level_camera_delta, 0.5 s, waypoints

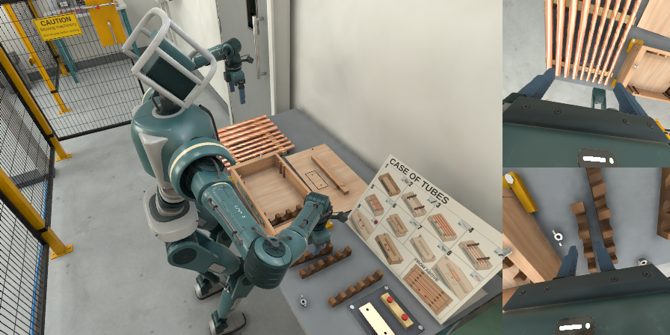R 133 879 591, -1 100 0, 34 0 -94, 34. L -114 642 1225, 0 100 3, 41 3 -91, 110. Base. Camera 941, -5 66 75, 100 8 0

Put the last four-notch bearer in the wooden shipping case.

R477544492501502500500 B500500500
